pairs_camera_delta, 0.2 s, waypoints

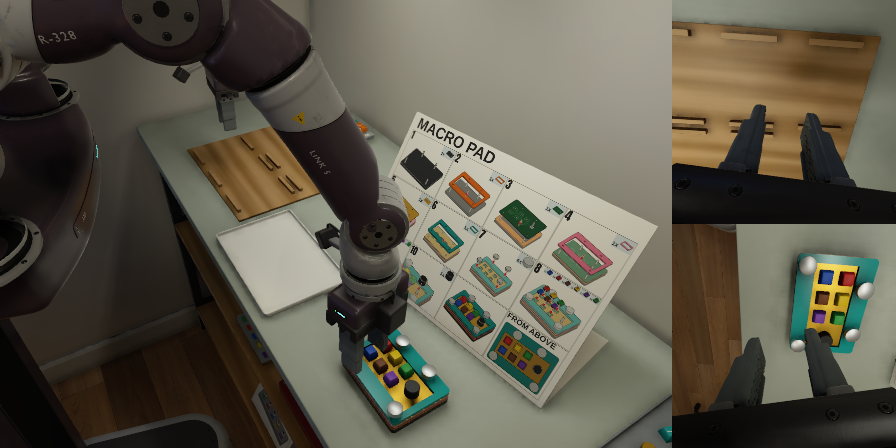R 38 164 673, -1 78 62, 70 -44 56, 40. L -253 -240 1200, 0 78 62, -41 -57 72, 36. Base. Camera 683, -1 -78 -63

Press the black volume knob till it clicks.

done
